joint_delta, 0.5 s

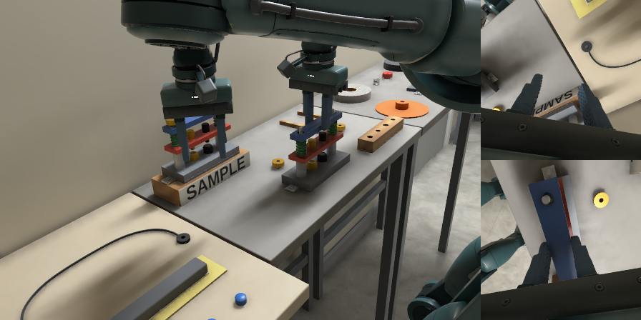R joints 101 13 -109 104 -82 71 -2, 378 8 119, -1 1 -100, 100 0 -1, 29. L joints 116 58 -124 109 -81 75 1, 430 289 152, 0 0 -100, 71 71 0, 51. Torso joints 441. Base. Camera -59 717 456, 61 -65 -45, -75 -66 -7

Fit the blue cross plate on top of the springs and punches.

R496499497499496497501471 B500500500
